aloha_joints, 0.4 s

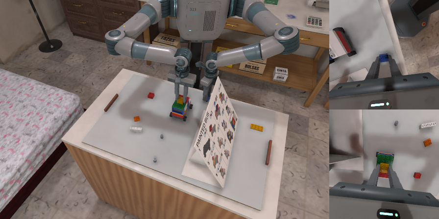R joints 90 32 -89 106 -90 90 96, 579 -125 996, 0 0 -100, -38 -92 0, 30. L joints 97 17 -115 119 -96 67 -23, 462 30 891, 0 0 -100, -83 56 0, 30. Torso joints 737. Base. Camera 1431 -166 1876, -66 -4 -75, -3 100 -2
[1.685, 0.304, -2.008, 2.075, -1.678, 1.164, -0.397, 0.24, 1.571, 0.561, -1.561, 1.853, -1.574, 1.578, 1.683, 0.24, 0.737, 0.000, 0.000, 0.000]

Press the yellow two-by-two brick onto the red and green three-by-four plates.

[1.692, 0.305, -2.002, 2.073, -1.665, 1.168, -0.405, 0.16, 1.556, 0.558, -1.569, 1.847, -1.587, 1.567, 1.682, 0.00, 0.736, 0.000, 0.000, 0.000]
